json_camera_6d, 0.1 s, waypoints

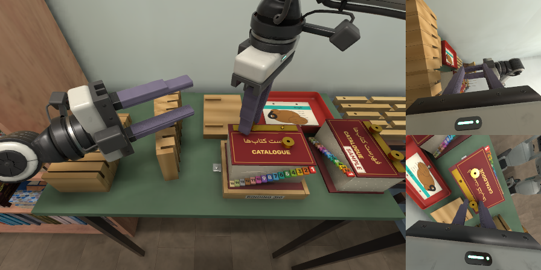R 100 -27 408, 0 65 76, -61 60 -51, 31. L -32 -68 351, 87 -38 32, 0 -64 -77, 56. Base. Head 0 50. Camera 421, 0 -64 -77
{"right": {"position": [0.100, -0.027, 0.408], "rotation": [0.789, 0.470, -0.395, -0.614, 0.600, -0.512], "gripper": 0.031}, "left": {"position": [-0.032, -0.068, 0.351], "rotation": [-0.492, -0.667, 0.559, 0.002, -0.643, -0.766], "gripper": 0.056}, "base": [0.000, 0.000, 0.000], "head": [0.001, 0.871]}

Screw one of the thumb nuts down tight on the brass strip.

{"right": {"position": [0.100, -0.027, 0.408], "rotation": [0.835, 0.421, -0.354, -0.551, 0.635, -0.542], "gripper": 0.004}, "left": {"position": [-0.032, -0.068, 0.351], "rotation": [-0.482, -0.674, 0.560, 0.008, -0.642, -0.766], "gripper": 0.056}, "base": [0.000, 0.000, 0.000], "head": [-0.009, 0.872]}
